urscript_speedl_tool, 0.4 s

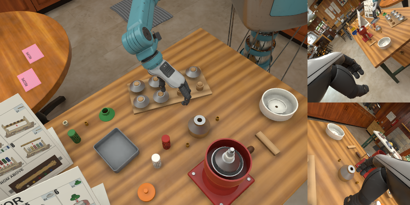R 6 638 470, 0 100 -1, 80 -1 -61, 71, tips 15 4 124, 24 89 125, 7 90 125. L 807 451 535, 0 100 0, 77 0 64, 28, tips 15 -26 124, 24 -68 125, 6 -68 125. Base. Camera 788, -8 82 57, 100 10 0

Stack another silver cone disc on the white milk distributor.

speedl(in_tool([0.073, -0.166, 0.124, 0.00, -0.01, -0.45]), a=5) # right
rq_move(66) # right
set_thumb([0.000, 0.000, 0.000]) # right
set_index([0.000, 0.000, 0.000]) # right
set_middle([0.000, 0.000, 0.000]) # right
speedl(in_tool([0.000, 0.000, 0.000, 0.00, 0.00, 0.00]), a=5) # left
rq_move(182) # left
set_thumb([0.000, 0.000, 0.000]) # left
set_index([0.000, 0.000, 0.000]) # left
set_middle([0.000, 0.000, 0.000]) # left
set_base([0.000, 0.000, 0.000])
